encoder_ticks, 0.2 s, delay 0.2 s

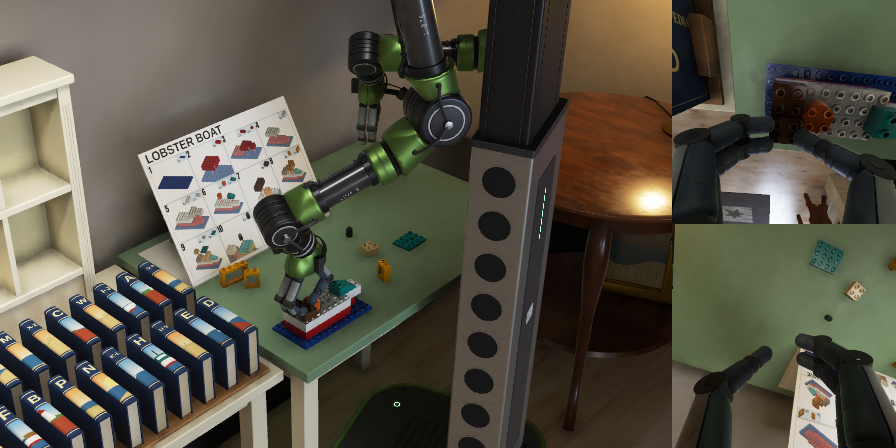R joints -20 -28 115 -40 -94 -80, 279 -223 946, 0 0 -100, -17 98 0, 25, tips 0 -22 145, 12 21 147, -12 21 147. L joints 41 -23 87 19 -99 28, 197 279 808, 0 2 -100, -31 -95 -2, 18, tips 0 18 129, 12 -17 130, -12 -17 130. Torso joints 831. Base. Camera -534 1718 1967, 36 -78 -51, -91 -42 1
1819,1733,3355,1598,974,1132,25,0,-22,145,12,21,147,-12,21,147,2511,1790,3043,2261,922,2372,18,0,18,129,12,-17,130,-12,-17,130,831,0,0,2048

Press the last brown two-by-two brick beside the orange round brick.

1819,1733,3355,1598,973,1132,26,0,-22,145,12,21,147,-12,21,147,2510,1790,3042,2262,923,2373,3,0,12,126,12,-13,129,-12,-13,128,831,0,0,2048
